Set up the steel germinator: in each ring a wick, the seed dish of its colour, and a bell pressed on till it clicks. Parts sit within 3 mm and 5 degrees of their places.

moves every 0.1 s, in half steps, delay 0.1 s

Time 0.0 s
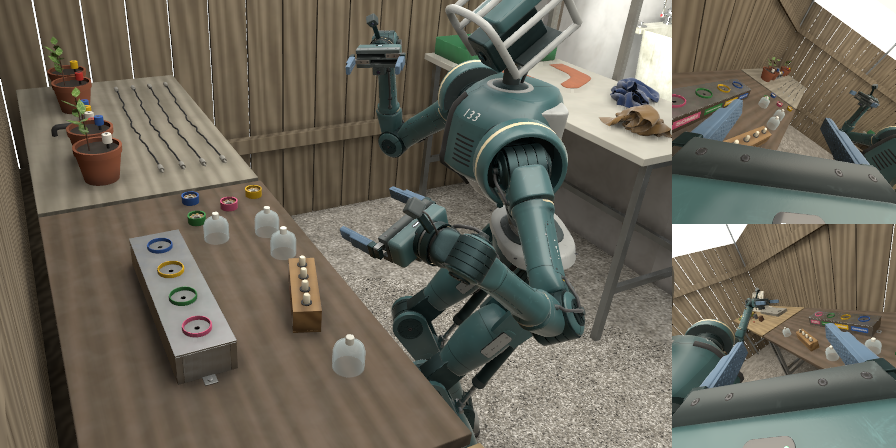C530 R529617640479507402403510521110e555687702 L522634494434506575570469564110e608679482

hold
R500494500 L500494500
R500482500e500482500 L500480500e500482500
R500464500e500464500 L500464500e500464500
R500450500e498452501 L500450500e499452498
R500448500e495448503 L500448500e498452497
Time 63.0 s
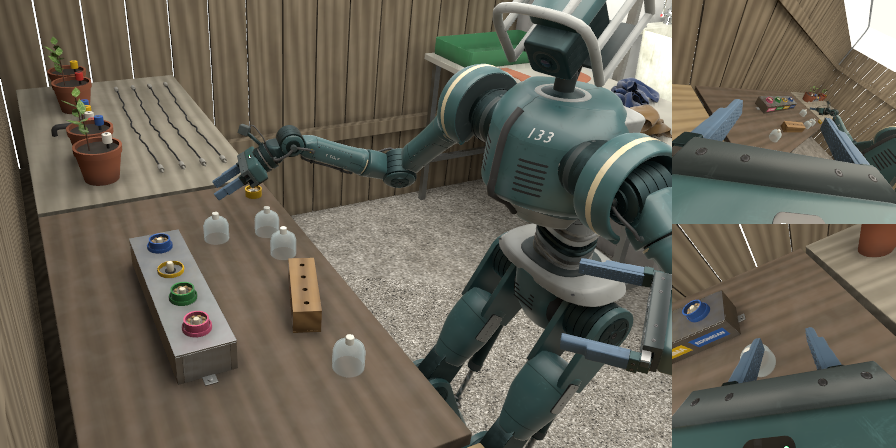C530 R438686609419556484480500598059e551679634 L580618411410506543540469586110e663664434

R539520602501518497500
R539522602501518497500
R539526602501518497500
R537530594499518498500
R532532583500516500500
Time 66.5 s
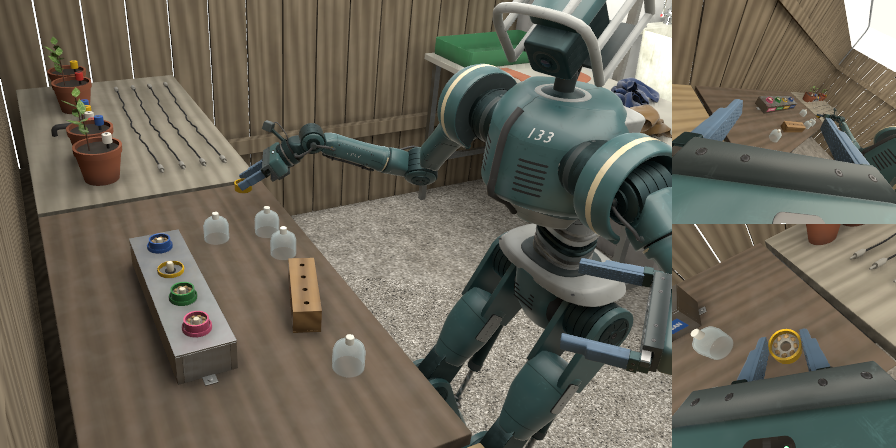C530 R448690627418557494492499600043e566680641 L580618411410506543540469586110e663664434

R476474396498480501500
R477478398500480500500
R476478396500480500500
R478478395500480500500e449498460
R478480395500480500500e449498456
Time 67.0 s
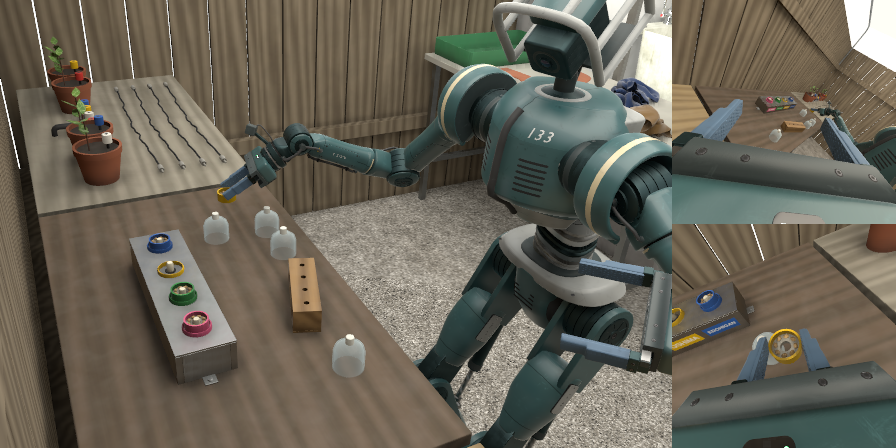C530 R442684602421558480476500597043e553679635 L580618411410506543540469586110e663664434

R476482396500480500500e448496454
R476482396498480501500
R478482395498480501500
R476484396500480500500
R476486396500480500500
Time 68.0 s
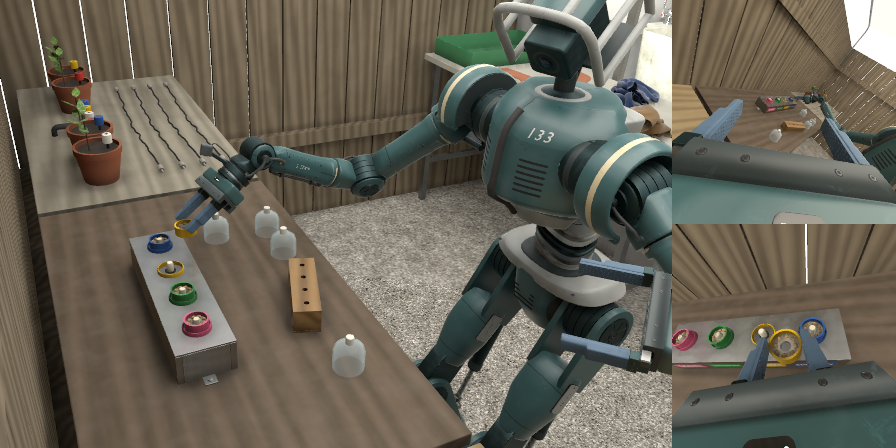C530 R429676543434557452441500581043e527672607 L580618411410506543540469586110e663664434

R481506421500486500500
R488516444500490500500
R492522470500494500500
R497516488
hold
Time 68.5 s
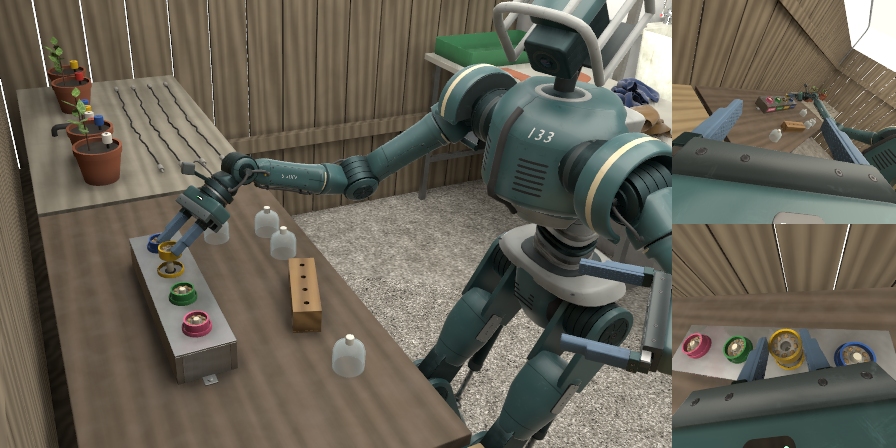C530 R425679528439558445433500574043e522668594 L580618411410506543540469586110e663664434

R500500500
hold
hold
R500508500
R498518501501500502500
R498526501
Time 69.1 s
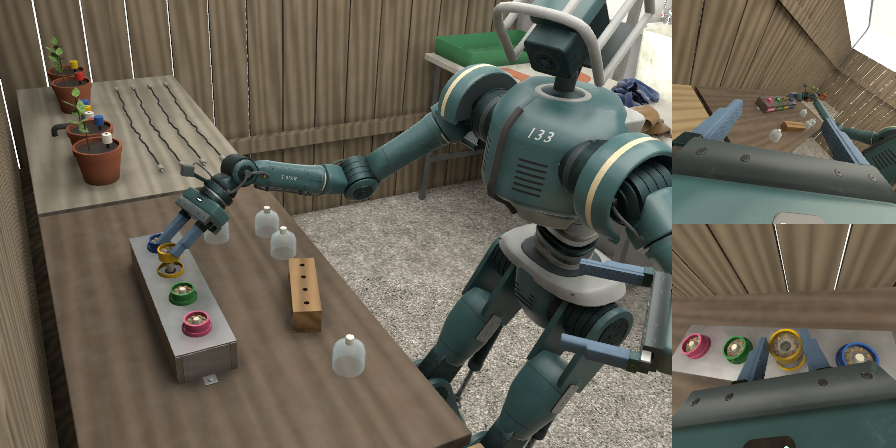C530 R425680528439558445433500574043e522668593 L580618411410506543540469586110e663664434

R500528500
R502528499
R500528500
R500518500
hold
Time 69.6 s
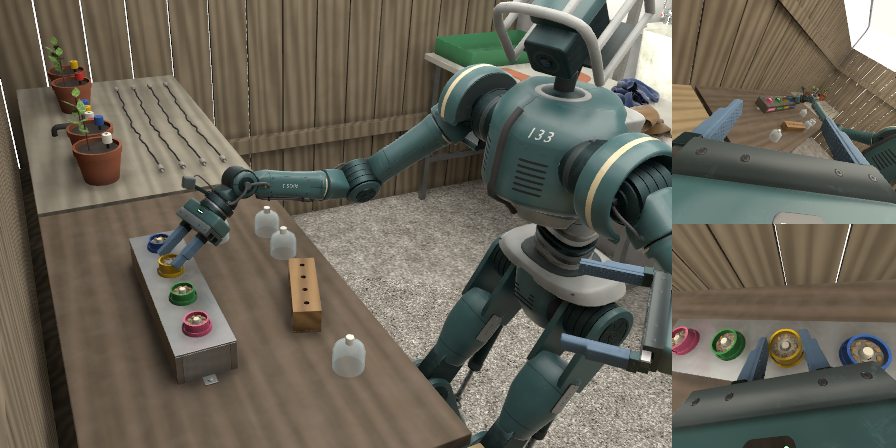C530 R425687528439557445433499574043e523669593 L580618411410506543540469586110e663664434

hold
R500502500500500500510
hold
hold
hold
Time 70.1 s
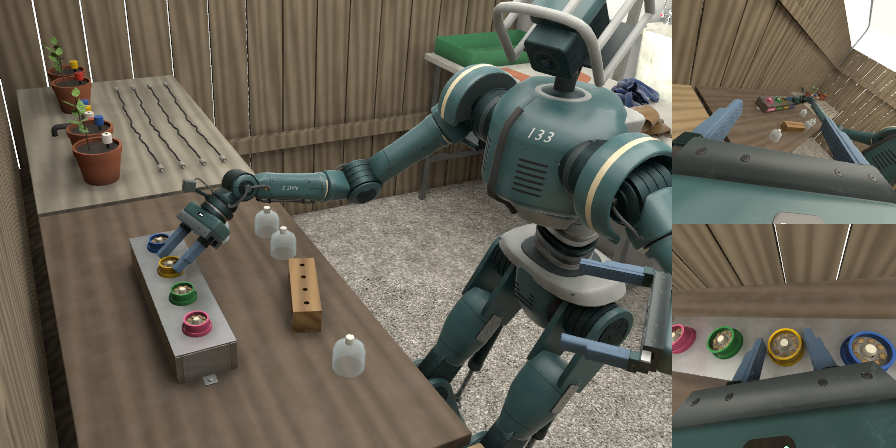C530 R425688528439557445433499574053e524670593 L580618411410506543540469586110e663664434

R503488498
R509470495500498500500
R529462486500494500500
R556468469500488500500
R581482457500482500482
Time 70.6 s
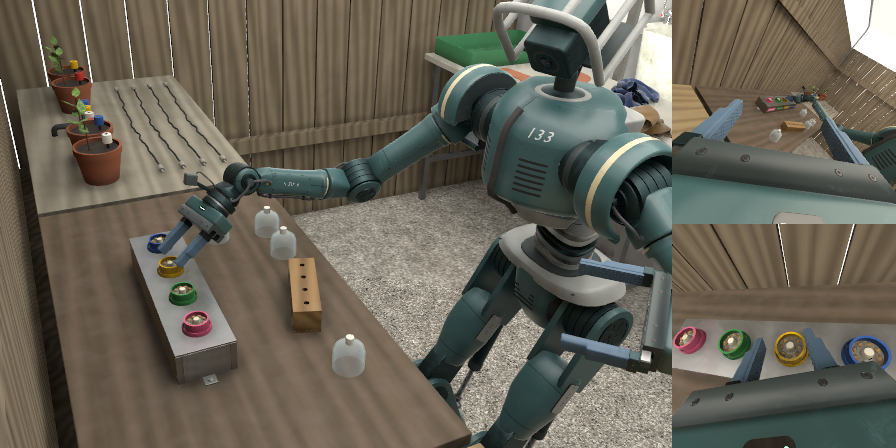C530 R427683526440557444432499573053e524670594 L580618411410506543540469586110e663664434

R592490451500478500500e526530505
R595494449501478497500
R597498448501478497500
R599500447500478500500
R597504448500478500500
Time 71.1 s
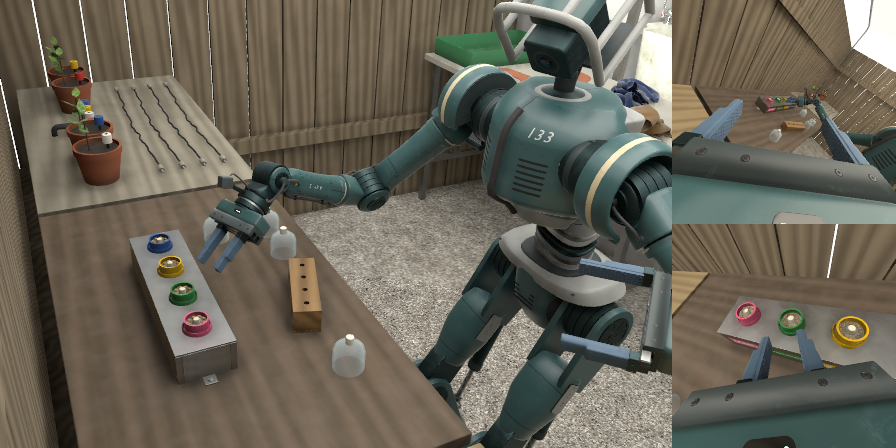C530 R451680514451558435420499560035e530677596 L580618411410506543540468586110e663664434

R597504448499478498500
R595504449499478498500
R595506449500478500500
R597506448500478500500e526520485
R597506448499480498500
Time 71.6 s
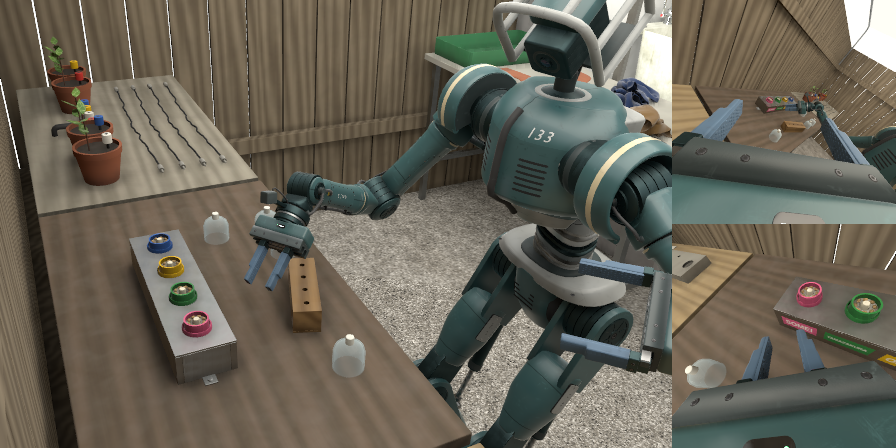C530 R476681500465558426410499543035e536682595 L580618411410506543540469586110e663664434

R596508451499480498500
R596510451500478500500
R595510449500478500500
R588512453500480500500
R580514458500482500500
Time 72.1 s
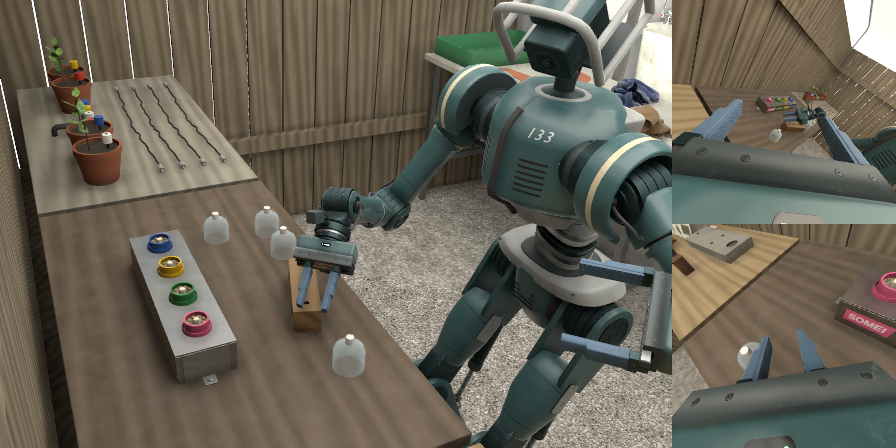C530 R501683486479557421403500525035e542686590 L580618411410506543540469586110e663664434

R564516467500486500500
R542518477499490498500
R523516489499494498500
R509508495
R503502498
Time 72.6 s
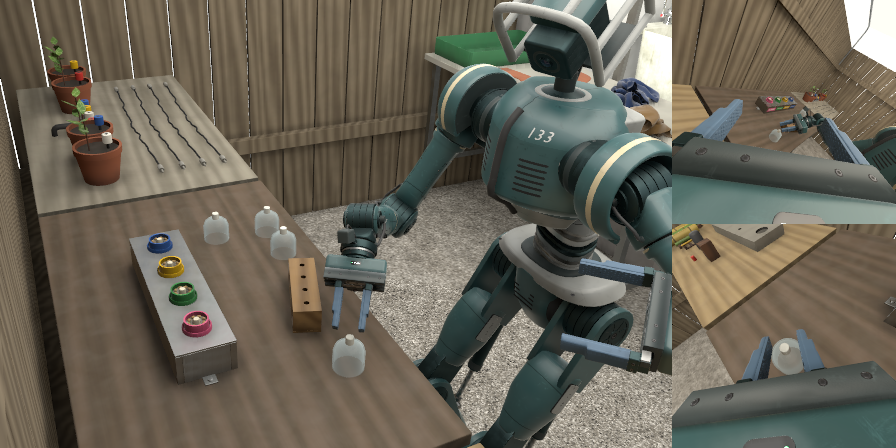C530 R516687478488557419401500514035e546688587 L580618411410506543540469586110e663664434

R500500500
hold
R500506500
R500516500e511506498
R500522500500500500491
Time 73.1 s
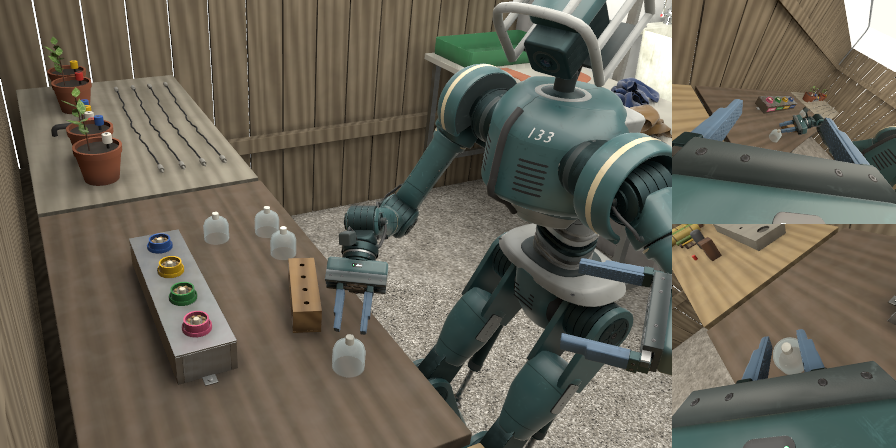C530 R516688478489557419401500514035e546688587 L580618411410506543540469586110e663664434

R500522500
R500516500
hold
hold
R500500500502500499481
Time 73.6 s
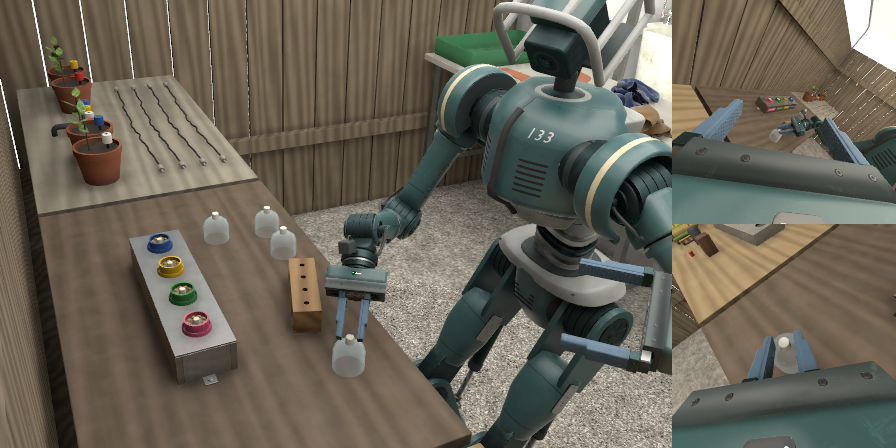C530 R516692478489557419401500514026e548689588 L580618411410506543540469586110e663664434

hold
R500500500500500500500
hold
R500500500
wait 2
R488482500500502500500
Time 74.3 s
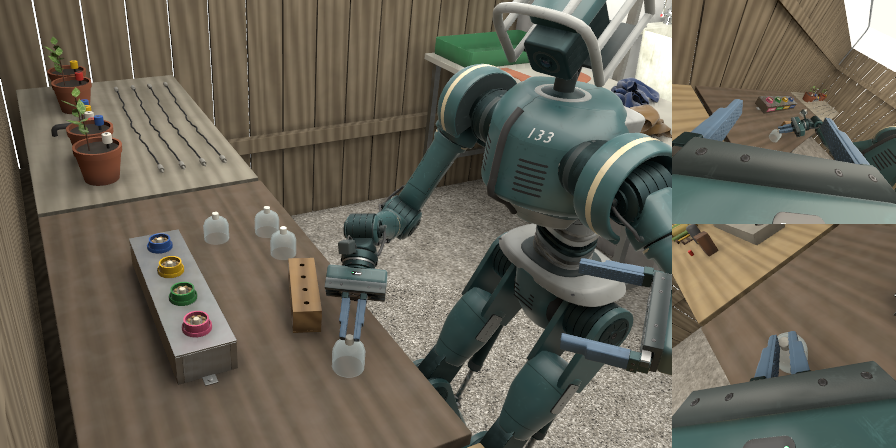C530 R516692478489558419401500514014e548689588 L580618411410506543540469586110e663664434

R472464500500506500500
R445452502500512500500
R421452504500516500500
R401452505500520500500
R396454505500522500500
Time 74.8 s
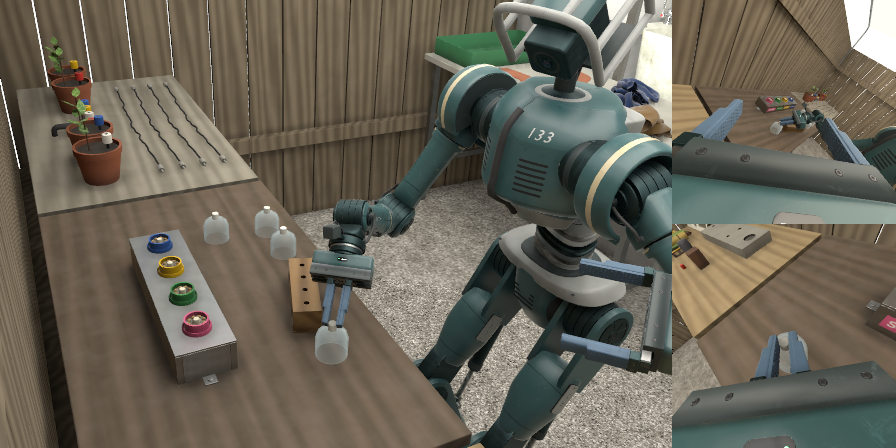C530 R506684479483558420402500521014e543686585 L580618411410506543540469586110e663664434

R396454505501524502500
R393454507501524502500
R393458507498524501500e466462469
R393460507498524501500e467460468
R392462505500524500500e466454469
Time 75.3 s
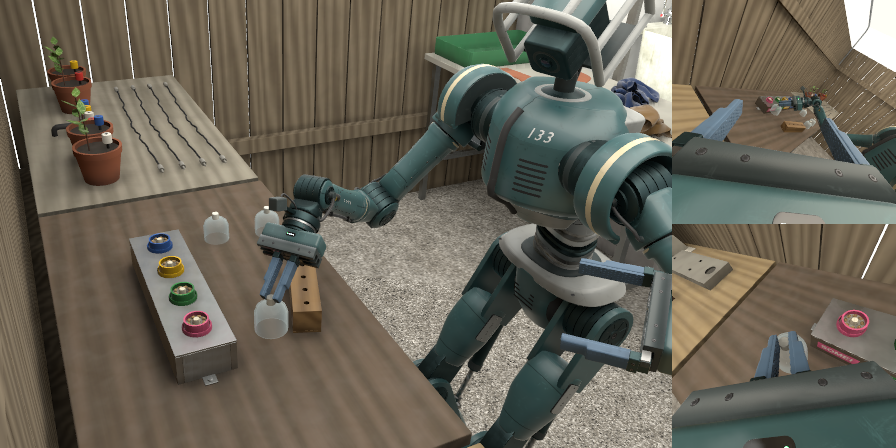C530 R478672480467558425409500541014e532676578 L580618411410506543540469586110e663664434

R390466506501524502500e466448469
R399480506501522502500
R412492505498520501500
R442508504498514501500e483474494
R467520503500508500500e485484506
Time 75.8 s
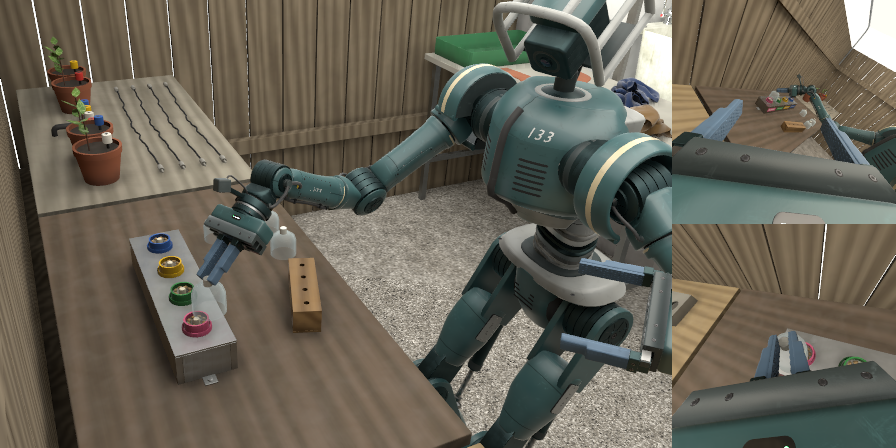C530 R452665482453558433419500558014e524664570 L580618411410506543540469586110e663664434

R485518502e492492510
R496508500
hold
hold
R500514500501500502500
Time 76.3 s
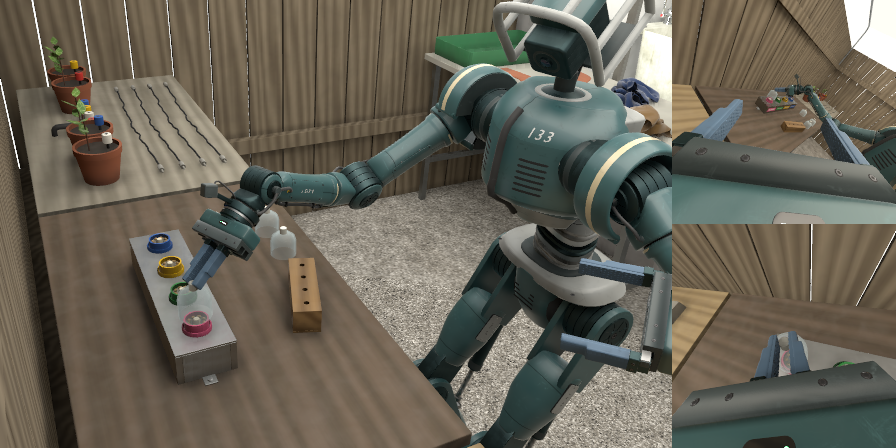C530 R447668482450558435421500561014e522661571 L580618411410506543540469586110e663664434

R500526500502500503500
R500532500
R500528500
R500524500
R500520500
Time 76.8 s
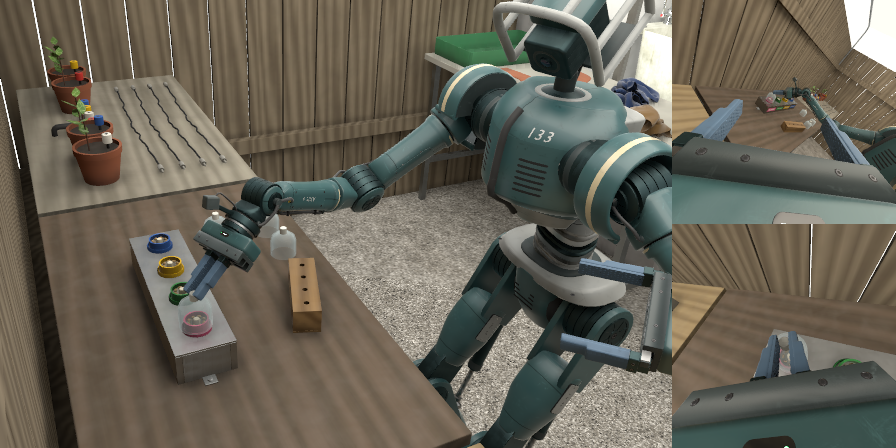C530 R447674482449557436421498561014e523663572 L580618411410506543540469586110e663664434

R501526502
R501536502
R498550501
R498562501
R499564503
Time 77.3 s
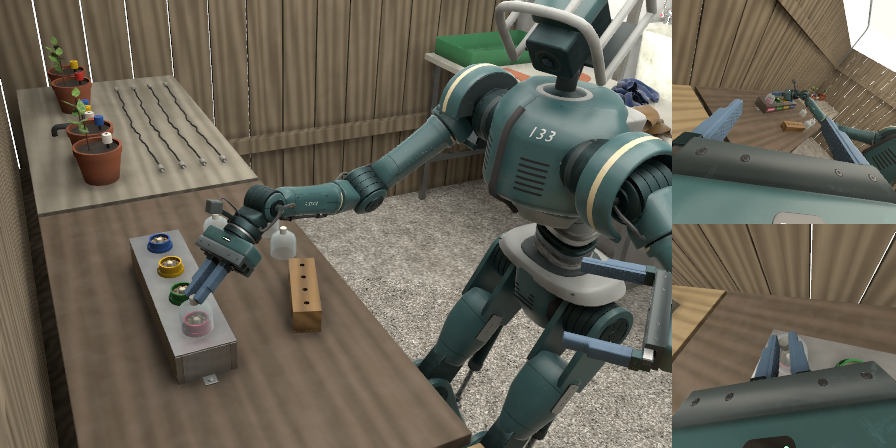C530 R447676482448554434421498561014e524665573 L581618412410506543540469586110e663663434

hold
R498540501
R500518500
R499504498
R499492498
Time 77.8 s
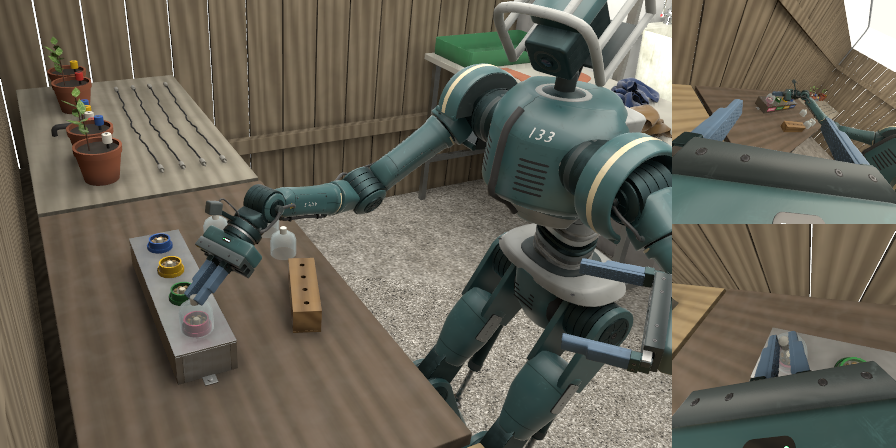C530 R447676483449556435421498561014e524665573 L580618411410506543540469586110e663664434

R499490498
R499488498
hold
hold
R499492498497500502506
R499496498497500502511
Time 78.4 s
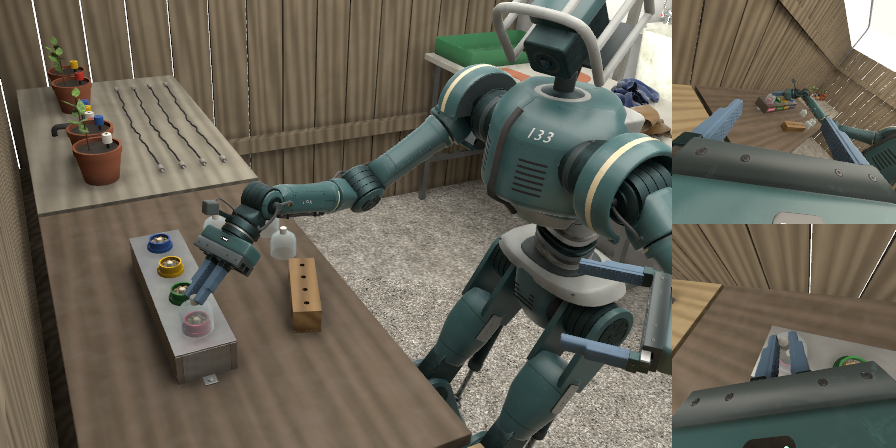C530 R447676483450559436421498561014e523664572 L580618411410506543540468586110e663664434

hold
hold
hold
R502498503
R504482511500502500500
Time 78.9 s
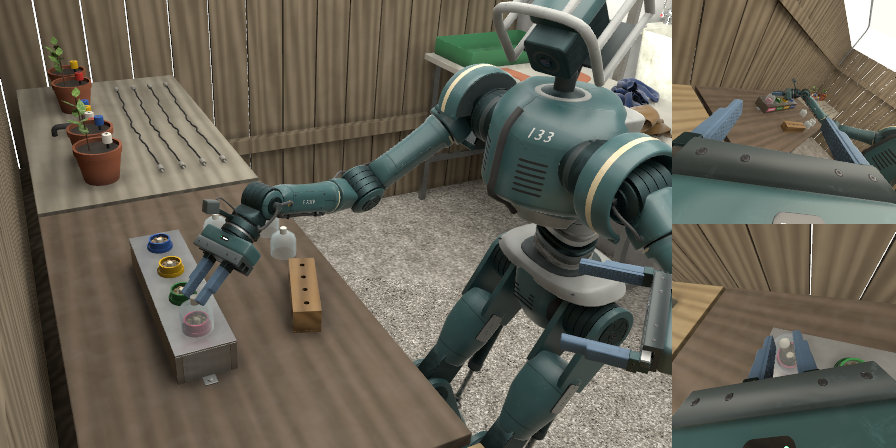C530 R447676482450557435421499561025e523664572 L580618411410506543540469586110e663663434

R508468525502504499500
R518476554502506499500e506524538
R529492581502508499511
R534506598499510498500
R536508604499512498500
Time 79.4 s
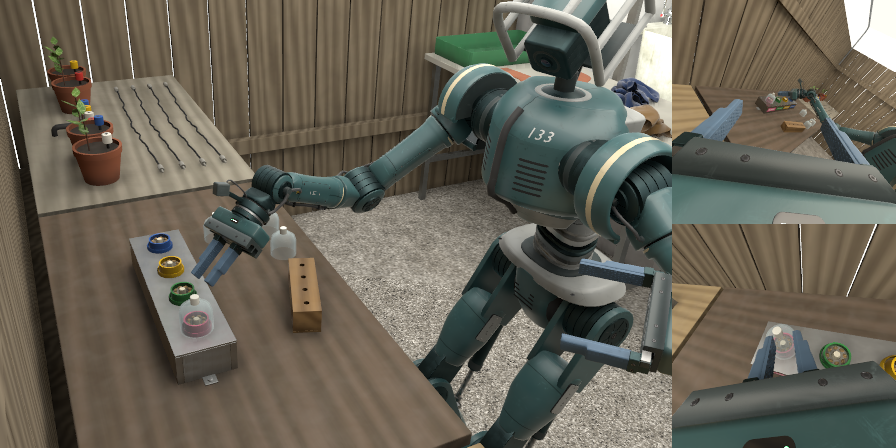C530 R451671493447558438423498564025e524669580 L580618411410506543540469586110e663663434

R537514606502512499500
R538514608502512499500
R538516608501510497500
R538516608501510497500e545524585
R537516606501512497500
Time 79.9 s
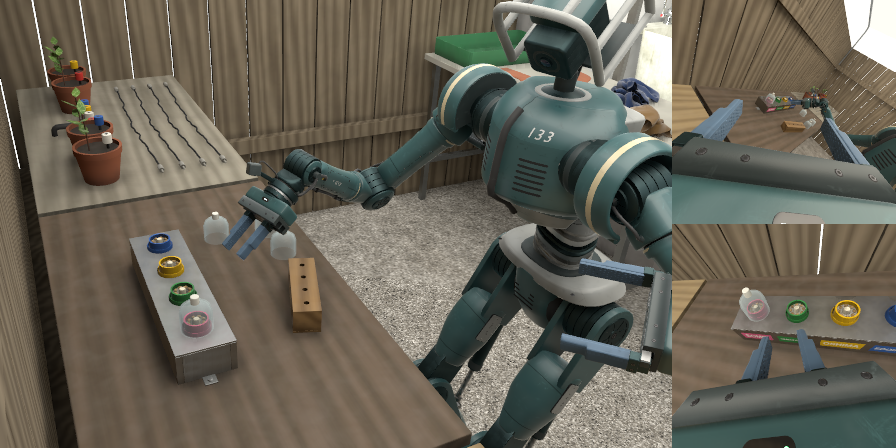C530 R460674521441558444431499572036e533678604 L580618411410506544540469586110e663663434

R536516604501512497500
R535518607502512499500
R535520607502512499500
R537520606501512497500
R536522604501512497500
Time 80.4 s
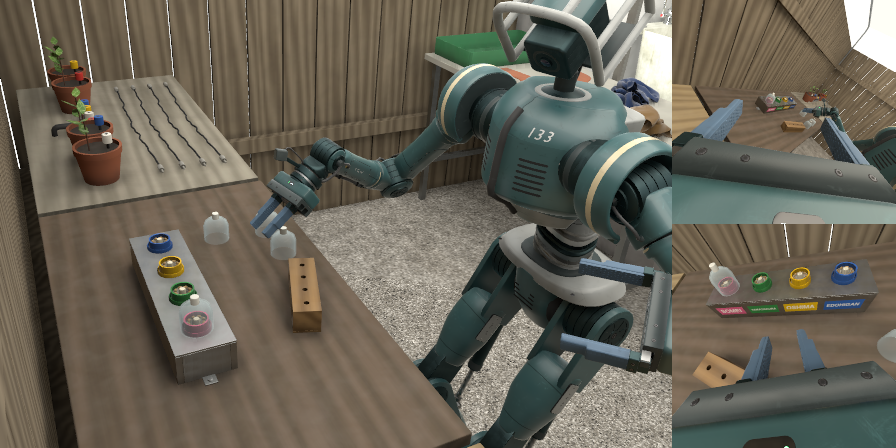C530 R470678549436559451439500579036e548681627 L580618411410506543540469586110e663663434

R531524593502510499500
R527524582502508499500
R518524559500506500500
R511522538500506500500
R506514518
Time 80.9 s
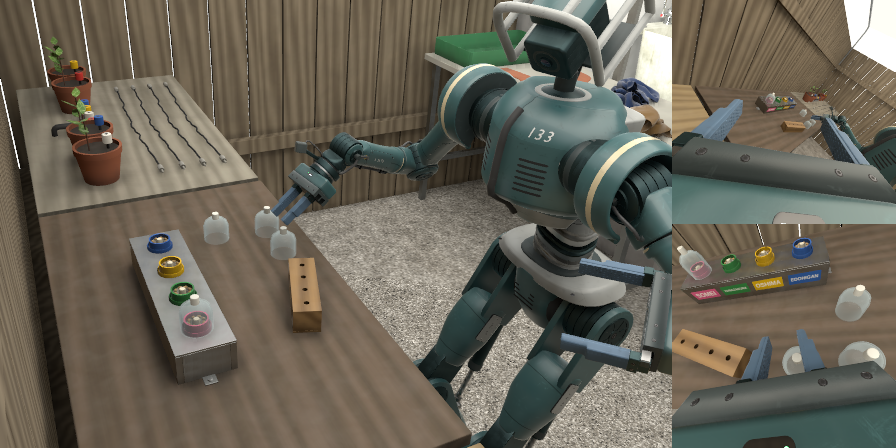C530 R478684572433560457446500584036e566677644 L580618411410506543540469586110e663663434

hold
hold
hold
R499516505
R500532507500500500490
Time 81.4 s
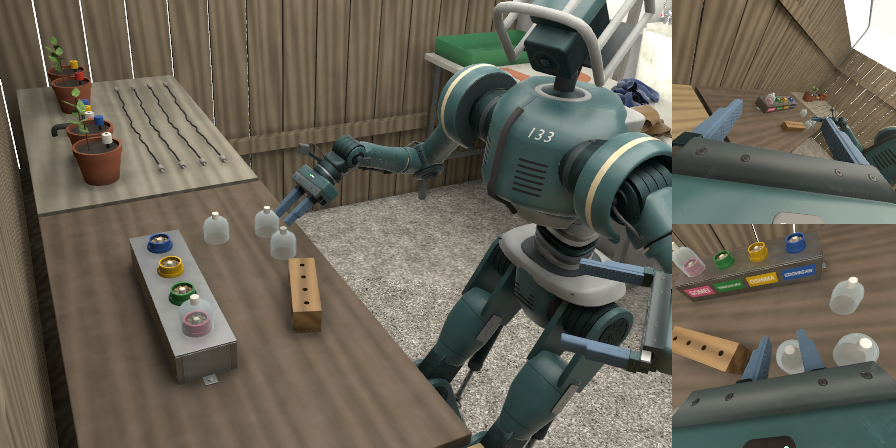C530 R479686574432560458447500585036e569678644 L580618411410506543540469586110e663663434

R500536507
R501528502
R500516500
hold
hold
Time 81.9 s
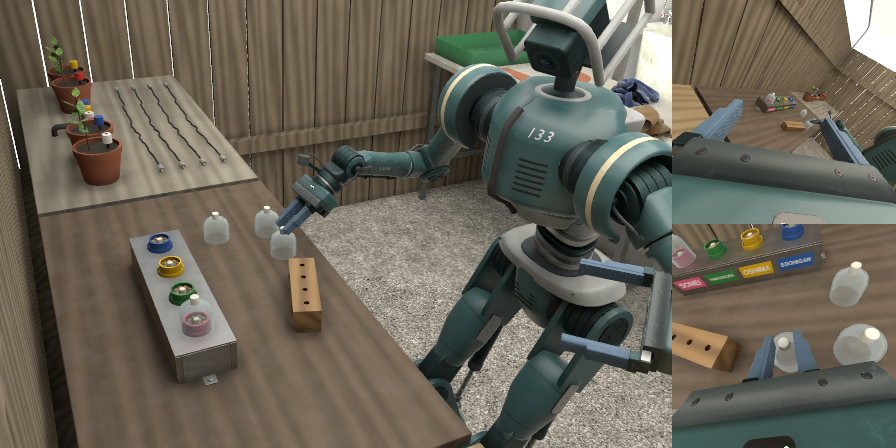C530 R479693575432560458447500585026e572679644 L580618411410506543540469586110e663663434

R500500500500500500481
hold
hold
hold
hold
hold
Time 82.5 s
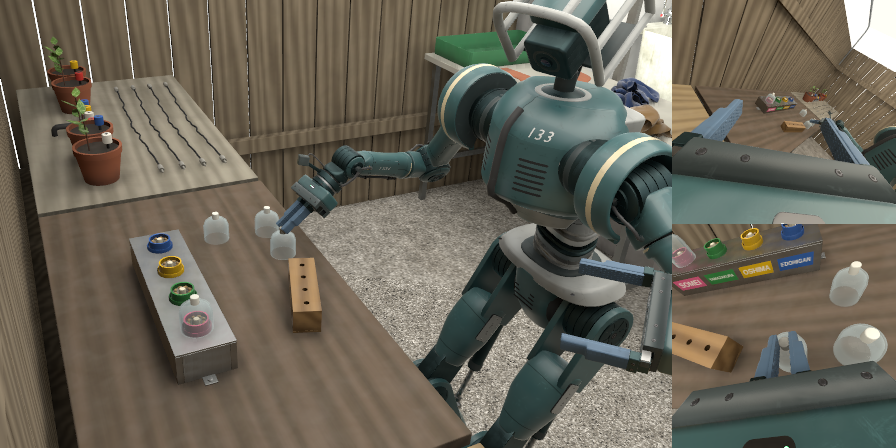C530 R479693575432560458447500585014e572679644 L580618411410506543540469586110e663663434

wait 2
R494484490500498500500
R485466474
R471458450500494500500
R458458432500492500500
R450458418500490500500
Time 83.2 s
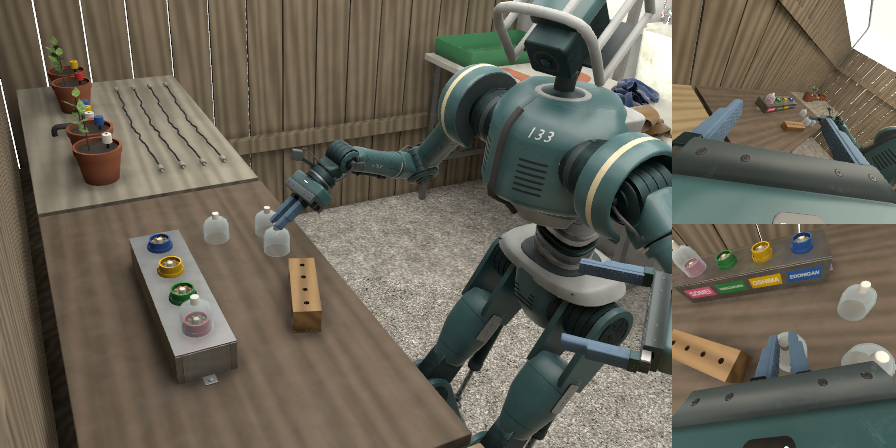C530 R474686567433560456445500583014e565679641 L580618411410506543540469586110e663663434

R447458413500490500500
R445458407500490500500
R444460408500490500500
R445462410498490501500
R445462410498490501500
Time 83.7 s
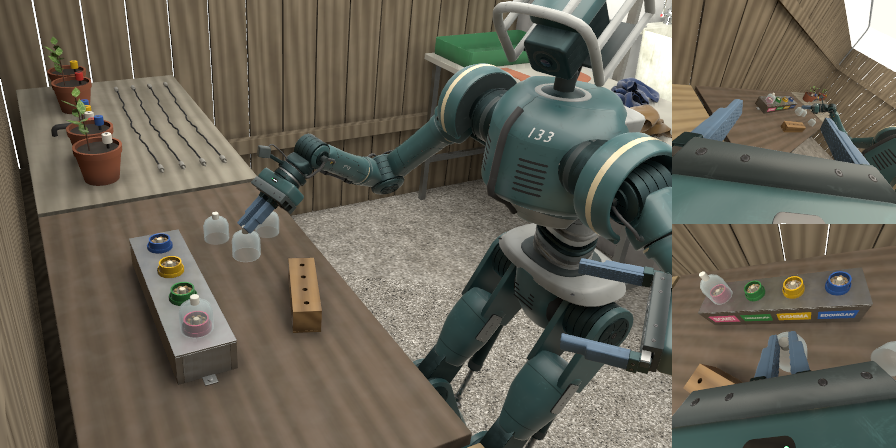C530 R461676546438561451438500579014e540678623 L580618411410506543539469586110e663663434

R445464407498490501500
R444466405500490500500e444468405
R443470406499490498500
R443474406498490501500
R449486416498492501500
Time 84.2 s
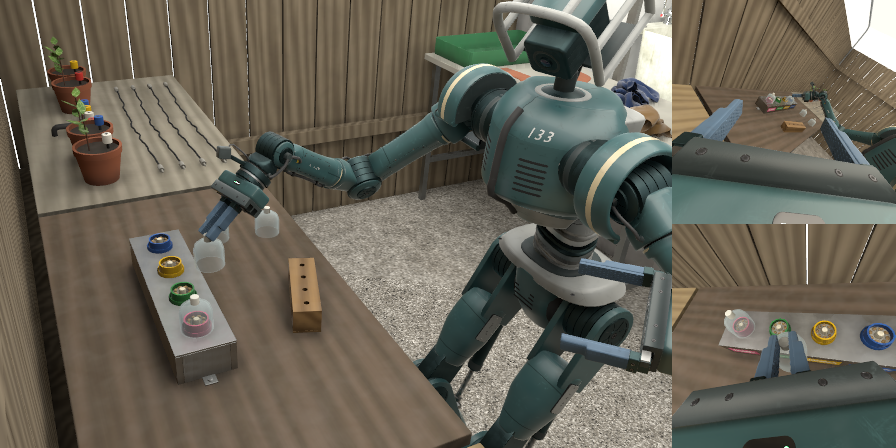C530 R445667520444561445430500572014e524670599 L580618411410506543539468586110e663664434

R455496427498494501500
R468512449498496501500
R480522470
R491520489500498500500
R498506497
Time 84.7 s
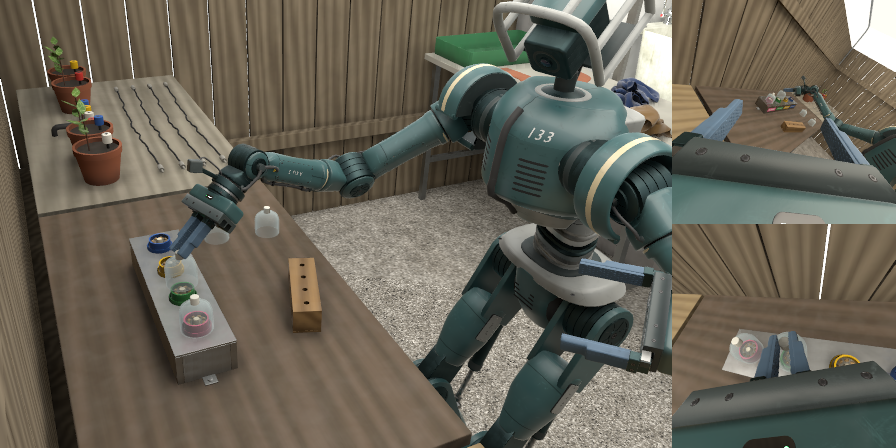C530 R436668505446561442427500568014e518661585 L580618411410506543540469586110e663664434

hold
hold
R500514500
R500528500501500502500
R500534500
R501528502
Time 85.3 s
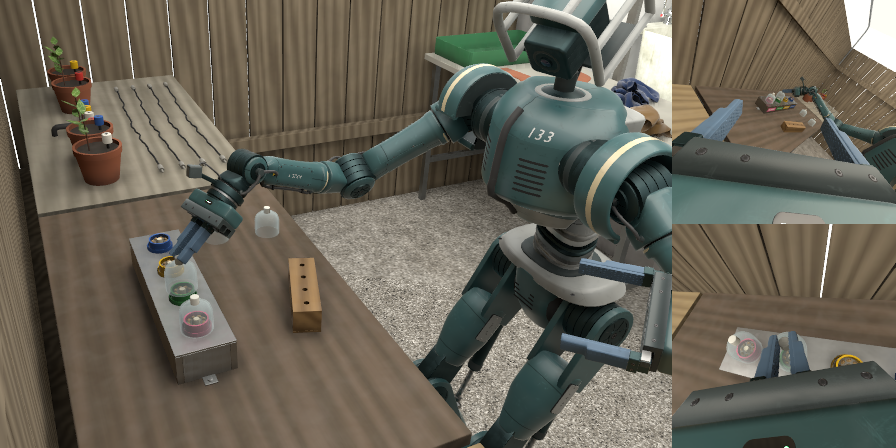C530 R436671505446561442426499568014e519662584 L580618411410506543540469586110e663664434

R501522502
R500520500
R500526500
R500538500
R500552500
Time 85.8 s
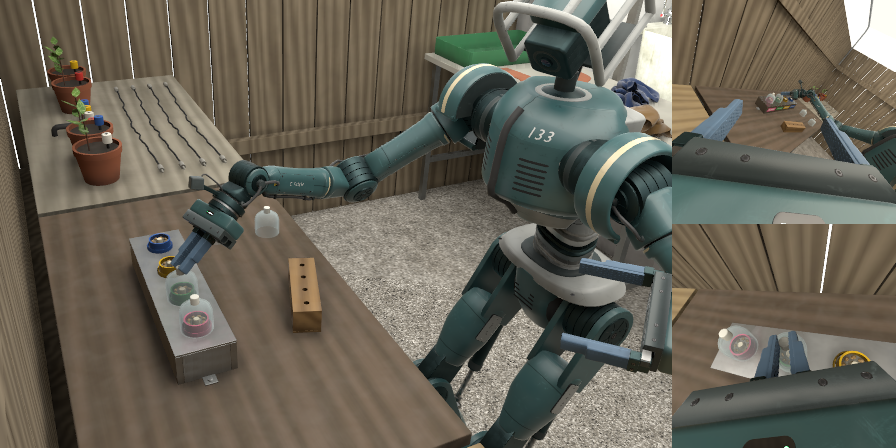C530 R436676505445560441427499568014e520664585 L580618411410506543540469586110e663663434

R501562502
R499566503
R499562503
R498544501
R500522500e497496488
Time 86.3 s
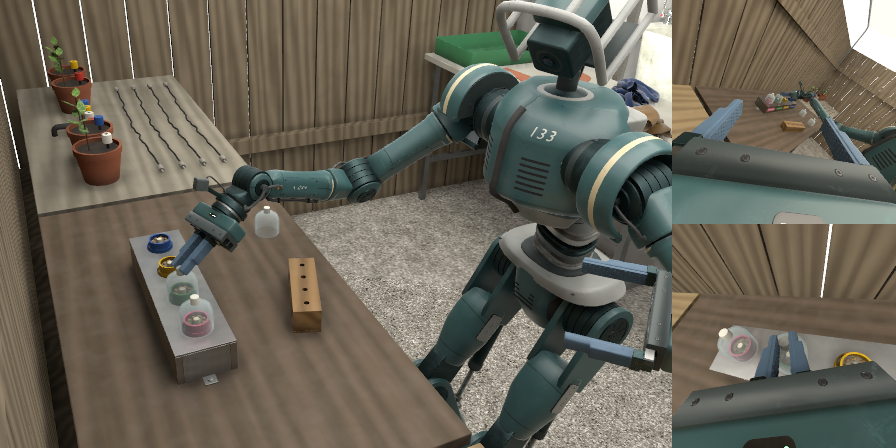C530 R436676505443555439426498568014e522666586 L581618412410506543540469586110e663664434

R500508500
R500498500
R500496500
R500494500
hold
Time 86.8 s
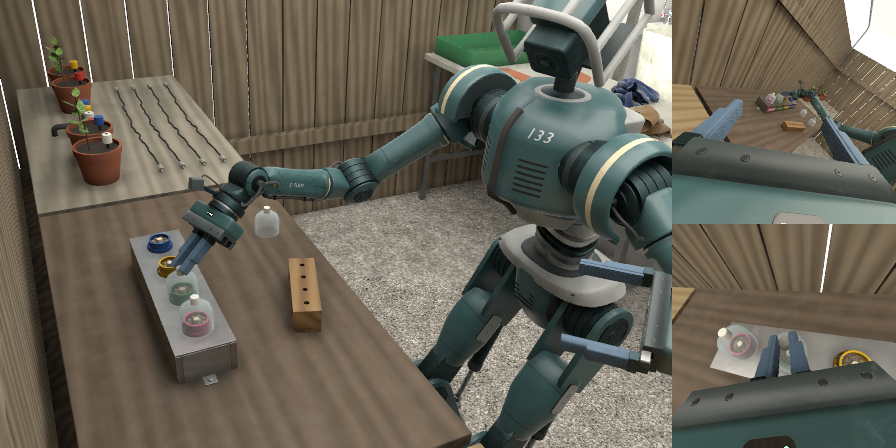C530 R436676505446560442426499568014e520665585 L580618411410506543540469586110e663664434

hold
R500496500500500500507
R500498500500500500511
hold
hold
hold
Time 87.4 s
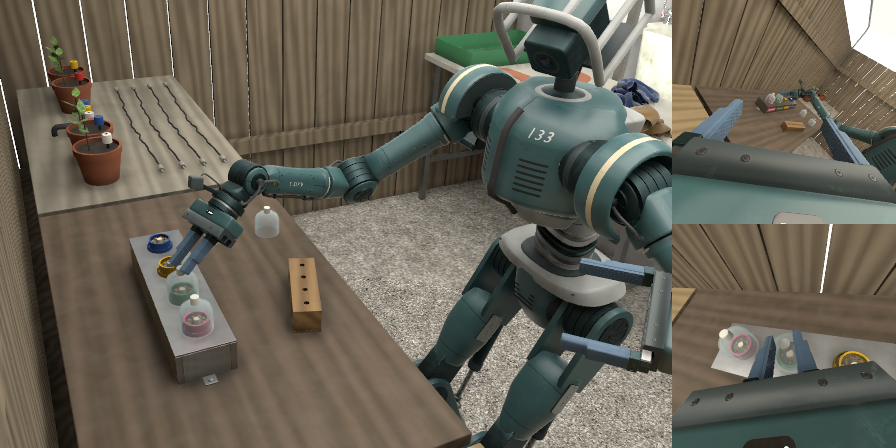C530 R436675505446561442426499568025e520664584 L580618411410506543540469586110e663664434

R501500502
R503486510500502500500
R508472525500504500500
R518476554500510500500
R528492583500514500511
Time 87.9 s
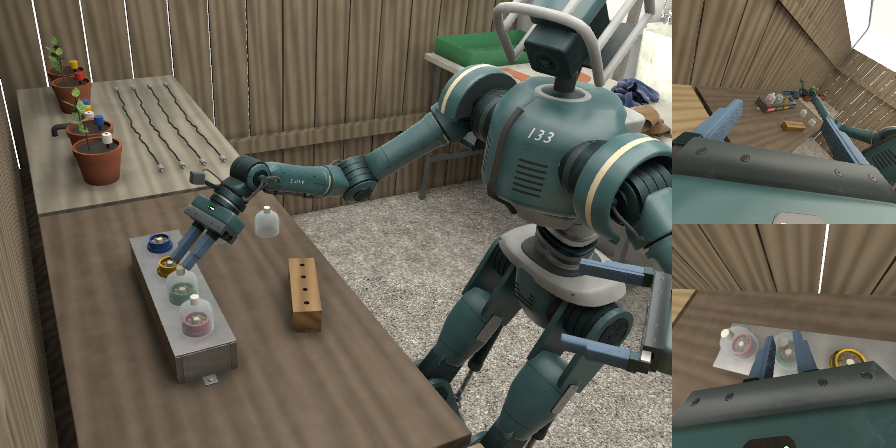C530 R437673507445561443427499569025e520665586 L580618411410506543540468586110e663664434

R534506601500516500500
R535510607500516500500
R537512610500516500500e544536583
R536512609500518500500
R535514607500518500500
